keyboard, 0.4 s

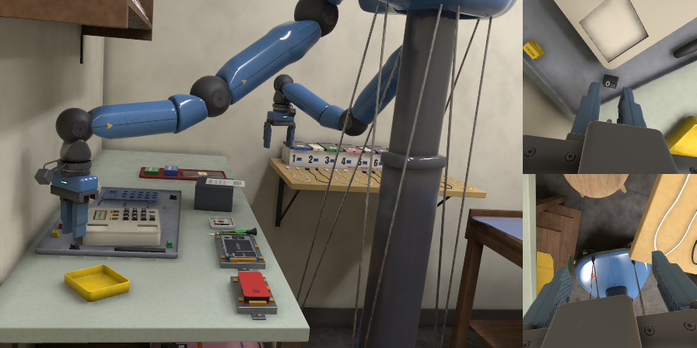R 89 305 2005, 0 100 0, 83 0 56, 94. L -371 390 1110, 0 100 0, 84 0 -54, 24. Base. Camera 441, 2 21 98, 100 -8 0

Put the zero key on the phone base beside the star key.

L> f11
